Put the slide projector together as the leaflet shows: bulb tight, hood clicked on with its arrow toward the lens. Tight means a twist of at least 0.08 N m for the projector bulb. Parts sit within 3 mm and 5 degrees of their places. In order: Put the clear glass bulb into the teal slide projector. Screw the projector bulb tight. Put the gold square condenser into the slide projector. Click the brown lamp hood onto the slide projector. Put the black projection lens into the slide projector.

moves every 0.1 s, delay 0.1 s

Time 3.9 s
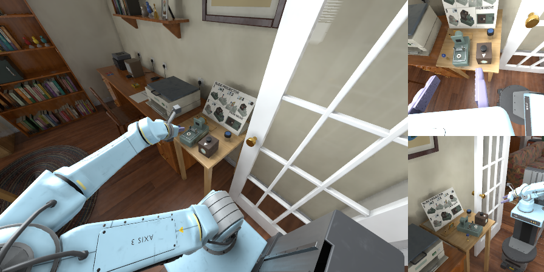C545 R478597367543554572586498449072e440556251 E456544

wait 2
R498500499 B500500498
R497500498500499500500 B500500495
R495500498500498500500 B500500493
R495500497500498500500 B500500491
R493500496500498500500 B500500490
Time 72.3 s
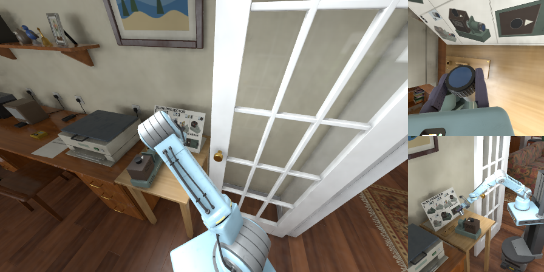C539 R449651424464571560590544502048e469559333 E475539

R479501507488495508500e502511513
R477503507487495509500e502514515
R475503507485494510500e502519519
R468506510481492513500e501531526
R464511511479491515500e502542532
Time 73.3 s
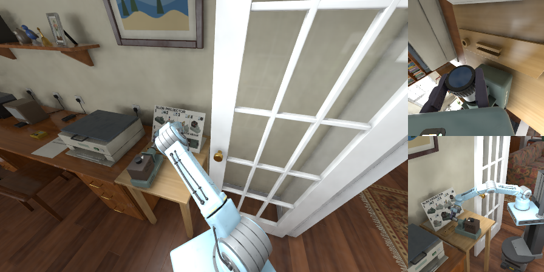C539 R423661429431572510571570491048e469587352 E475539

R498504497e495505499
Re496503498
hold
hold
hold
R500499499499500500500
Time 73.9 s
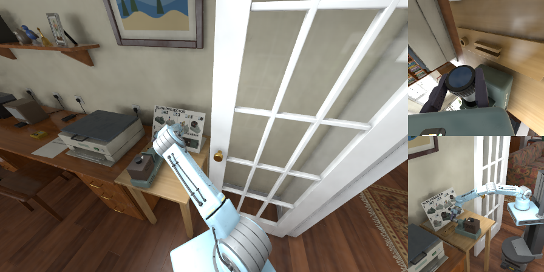C539 R423662428431571510571570491048e467589351 E475539

R500499497
R500499495499499501500
R499499494499498501500
R499500495
R499500495499499500500
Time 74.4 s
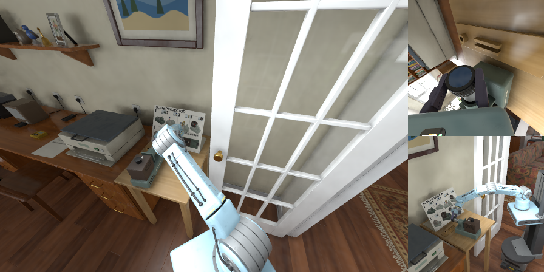C539 R422662426430571508571570491048e467588351 E475539

R498500494498498500500
R498501494497498500500
R498502495497497501500
R498501495497497501500
R498501495497497500500
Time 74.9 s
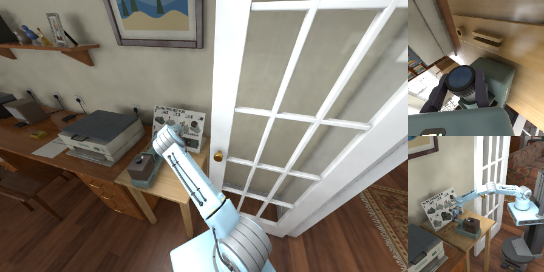C539 R421663423429571502570570491048e467588351 E475539

R497502493497497500500
R498501494498498501500
R498501494498498501500
R498501494
R499501495499499500500
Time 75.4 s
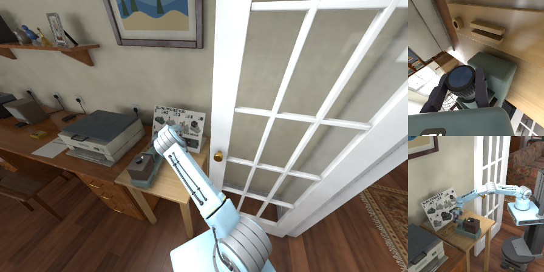C539 R420664420429570496570571491048e468588351 E475539

R498500494498499500500
R498500494
R499500495499499500500
R499500495
R499500495
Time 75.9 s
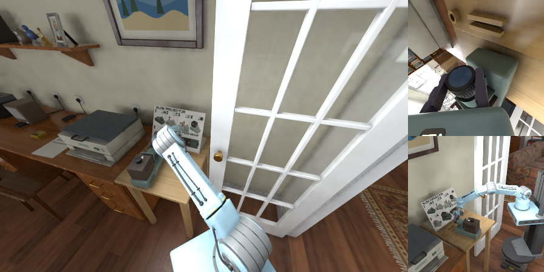C539 R419664417429570493571570491048e467588351 E475539

R499500494
R499500494
R499500495
R499500495
R499500496
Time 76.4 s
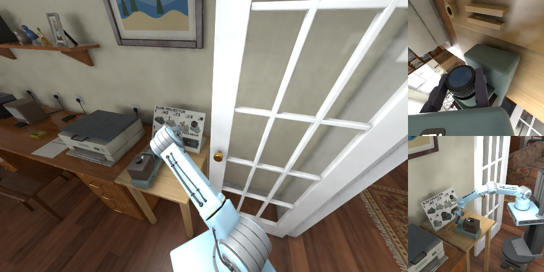C539 R419664414429570493570570491048e466586349 E475539

R499500497
R500500497
R500500497
R499500497
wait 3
R499500496
R499500495e495501496
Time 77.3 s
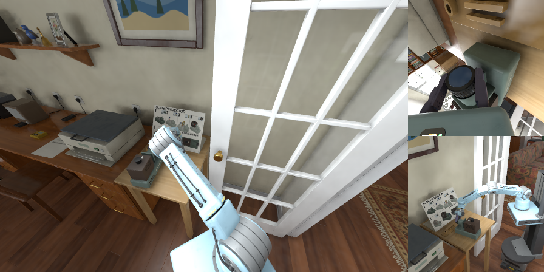C539 R419664413429570494571570491048e465585347 E475539

R499500494e493502495
R499500493e493502495
R500499500500500500500e501500501
R499499500500498500500
hold
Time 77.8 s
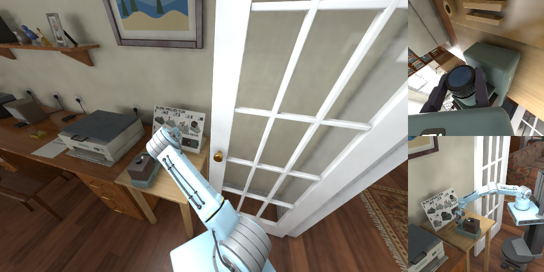C539 R419664413429570494570570489048e464586347 E475539

hold
hold
hold
R501502499500499501515
R503504499500499501513e498504499
hold
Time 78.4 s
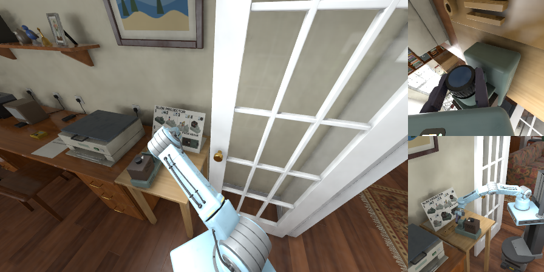C539 R419664413429570493570571491049e464586347 E475539

hold
hold
hold
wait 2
R502499500
R504496501e498500498
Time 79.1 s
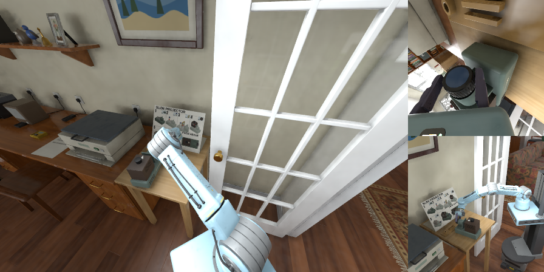C539 R420665413429570493570571491061e464587347 E475539

R509490503e497498496
R515485503e499494496
R521477502e499490494
R522470500e498487491
R521464495e496483487
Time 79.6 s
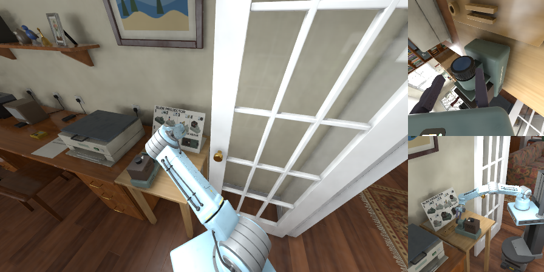C539 R427656414429570493570571491061e463585345 E475539

R521462492e494483484
R517465491
R513472492
R508482495
R504490497
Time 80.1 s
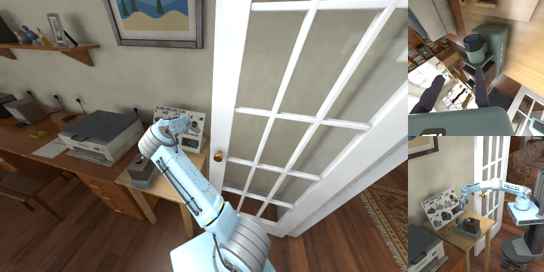C539 R437639410429570493570571491061e462575338 E475539

hold
hold
hold
hold
hold
